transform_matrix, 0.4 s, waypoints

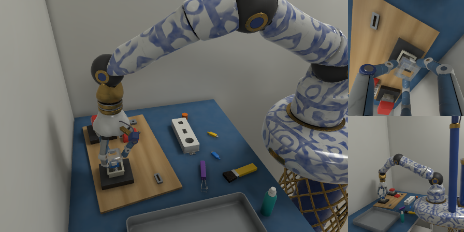R 626 -169 91, 6 0 -100, 98 -18 6, 47, tips 0 -29 146, 29 17 146, -27 16 146. Base. Camera 727 391 601, -38 -73 -57, -89 45 1
matrix: 0.178 0.982 0.063 0.626 0.984 -0.178 -0.004 -0.169 0.007 0.063 -0.998 0.091; gripper: 0.047; thumb: 0.000 -0.029 0.146; index: 0.029 0.017 0.146; middle: -0.027 0.016 0.146
base: 0.000 0.000 0.000

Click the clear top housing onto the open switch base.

matrix: 0.178 0.984 0.017 0.627 0.981 -0.179 0.078 -0.172 0.080 0.003 -0.997 0.067; gripper: 0.032; thumb: 0.000 -0.014 0.140; index: 0.006 0.006 0.137; middle: -0.004 0.004 0.136
